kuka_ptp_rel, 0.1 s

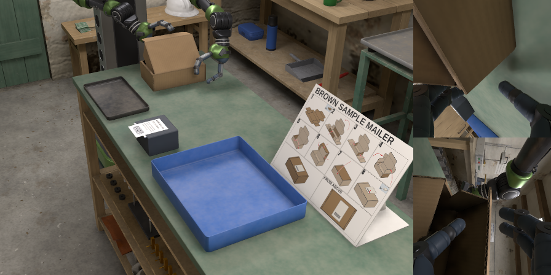R joints -26 -23 109 9 -36 -27, 458 18 1001, 74 67 -1, -13 15 98, 46, tips 0 -32 146, 12 31 146, -12 31 146. L joints -4 23 60 8 -59 -99, 671 71 896, 19 -74 -65, 41 66 -63, 44, tips 0 31 145, 12 -30 146, -12 -30 147. Torso joints 753. Base. Camera 2448 -838 1878, -75 39 -54, 46 89 0

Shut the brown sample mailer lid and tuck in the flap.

R: PTP_REL {A1 -2.86, A2 -0.67, A3 3.85, A4 -4.14, A5 -6.04, A6 7.07}
R: GRIP(45.2)
L: PTP_REL {A1 0.02, A2 0.09, A3 -0.18, A4 0.02, A5 0.06, A6 -0.03}
L: GRIP(44.7)
